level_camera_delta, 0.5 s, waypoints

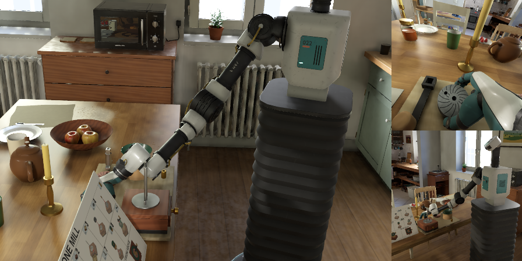R -290 870 1244, -9 90 -42, -98 0 20, 77, tips 15 1 124, 24 93 125, 7 93 125, -10 40 66, -21 39 60. Base. Camera 902, 2 41 91, 100 -4 0

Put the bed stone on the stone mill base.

R501500501500500500481t503547492i498475499m500476497r500500495l501501496 B500500500
